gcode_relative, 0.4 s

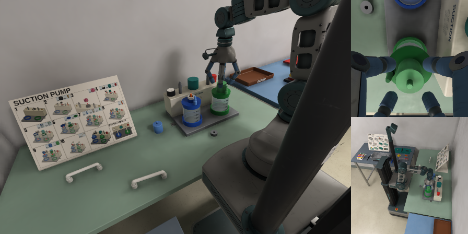R 445 -113 193, 0 0 -100, 72 -69 0, 63, tips 0 -40 157, 40 0 157, 0 42 158, -41 0 157. Base. Camera -130 376 534, 75 -30 -59, -43 -90 -9

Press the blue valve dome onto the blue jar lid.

G91 G1 X5.9 Y53.9 Z48.4 A0.0 B0.0 C0.0 S71.6
M100 (thumb) 0.0 1.3 0.1
M100 (index) -2.1 0.0 0.1
M100 (middle) 0.0 -3.2 0.1
M100 (ring) 2.2 0.0 0.0
